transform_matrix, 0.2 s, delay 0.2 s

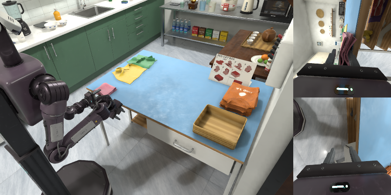R 398 -237 857, 46 0 -89, 89 0 46, 46. L 507 84 832, 100 0 -1, -1 0 -100, 40. Base. Camera -207 -957 1739, 60 49 -63, 59 -80 -6
right matrix: 0.004 0.888 0.460 0.398 1.000 -0.003 -0.002 -0.237 -0.001 0.460 -0.888 0.857; gripper: 0.046
left matrix: -0.003 -0.006 1.000 0.507 -1.000 0.005 -0.003 0.084 -0.005 -1.000 -0.006 0.832; gripper: 0.040
base: 0.000 0.000 0.000

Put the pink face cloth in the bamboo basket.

right matrix: 0.003 0.888 0.459 0.398 1.000 -0.003 -0.002 -0.236 -0.001 0.459 -0.888 0.857
left matrix: -0.003 0.000 1.000 0.512 -1.000 0.002 -0.003 0.085 -0.002 -1.000 0.000 0.835; gripper: 0.012
